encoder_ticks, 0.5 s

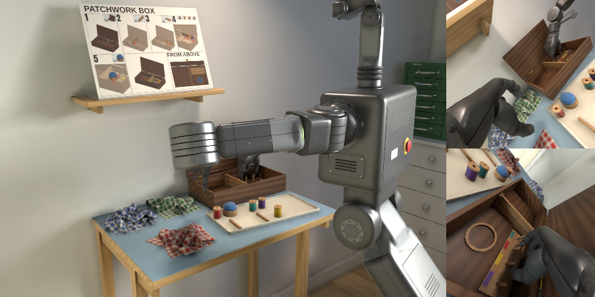R joints 80 42 -101 66 125 -43 -75, 576 -228 43, 16 -3 -99, 24 97 1, 34, tips 15 13 124, 15 80 125, 6 44 74, -10 41 65, -22 39 58. L joints 95 68 -110 122 46 -23 42, 462 176 171, 26 -21 -94, -73 60 -34, 73, tips 15 -2 125, 24 -90 126, 6 -91 125, -10 -40 66, -21 -39 60. Torso joints 320. Base. Camera -393 1082 604, 62 -74 -26, -77 -64 -2
2956,2525,895,2796,3467,1556,1198,34,15,13,124,15,80,125,6,44,74,-10,41,65,-22,39,58,3126,2816,793,3432,2573,1788,2529,73,15,-2,125,24,-90,126,6,-91,125,-10,-40,66,-21,-39,60,320,0,0,2048

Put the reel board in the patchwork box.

3009,2559,887,2865,3429,1553,1280,34,15,12,124,15,80,125,6,44,74,-10,40,66,-22,39,58,3126,2816,793,3432,2573,1788,2530,73,16,-3,124,24,-91,126,6,-91,125,-10,-40,66,-21,-39,60,320,0,0,2048
